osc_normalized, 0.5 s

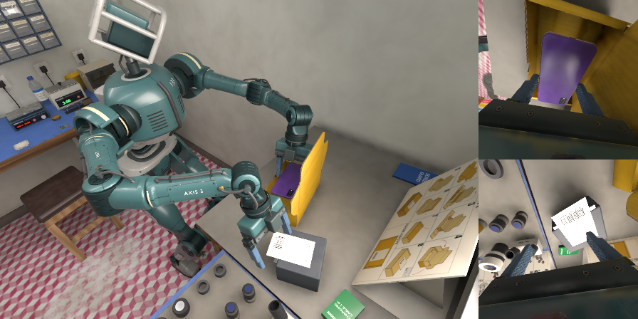R 634 -261 137, 30 -7 -95, 21 98 0, 105. L 576 15 99, -2 -29 -96, 100 -5 0, 74. Base. Camera 792 -579 729, -43 63 -65, 87 47 -12

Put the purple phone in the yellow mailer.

[0.000, 0.000, 0.000, 0.000, 0.000, 0.000, -0.90, 0.031, -0.001, -0.144, 0.000, 0.000, 0.000, -0.28, 0.000, 0.000, 0.000]
